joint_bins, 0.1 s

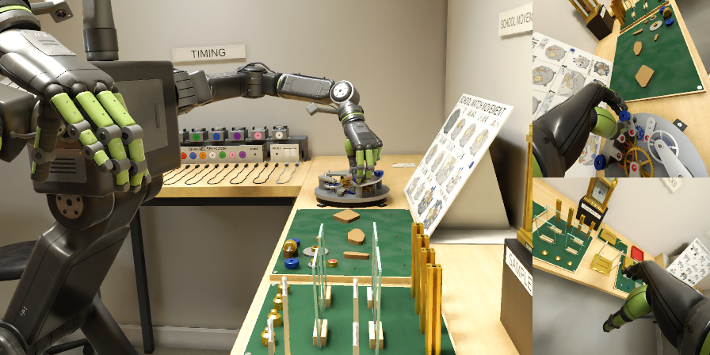R joints -17 79 59 115 86 -97 16, 350 -457 254, 0 0 -100, 100 0 0, 96, tips 15 -12 123, 21 106 124, 4 106 125, -13 107 122, -28 104 102. L joints 105 79 -114 94 120 -54 -50, 453 383 67, 0 0 -100, -61 79 0, 17, tips 15 -31 124, 24 -63 125, 6 -62 125, -10 -42 56, -22 -42 51. Torso joints 429. Base. Camera 684 -835 344, -36 91 -21, 93 35 -5

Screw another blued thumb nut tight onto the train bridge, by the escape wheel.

128 128 128 128 128 128 128 255 128 128 128 128 128 128 128 128 128 128 128 128 128 128 128 121 117 133 110 143 104 87 6 128 128 128 128 128 128 128 128 128 128 128 128 128 128 128 128 128 128 128
